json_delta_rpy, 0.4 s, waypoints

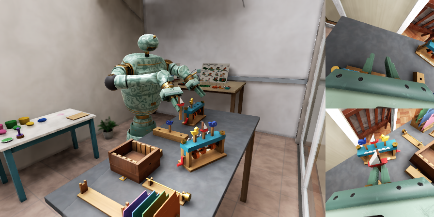R 706 -324 214, 73 -19 -66, -24 -97 2, 9. L 624 15 206, 70 15 -70, 23 -97 2, 31. Base. Camera 1268 -1015 503, -67 68 -31, 72 69 -4

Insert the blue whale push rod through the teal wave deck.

{"right": {"position": {"x": -0.4, "y": -0.8, "z": 0.0}, "rotation": {"roll": 0.1, "pitch": 0.0, "yaw": 0.0}, "grip": 0.00}, "left": {"position": {"x": -0.4, "y": -0.9, "z": 0.4}, "rotation": {"roll": 0.0, "pitch": 0.1, "yaw": 0.0}}, "base": {"forward": -10.9, "left": -92.6, "turn_left": -2.1}}
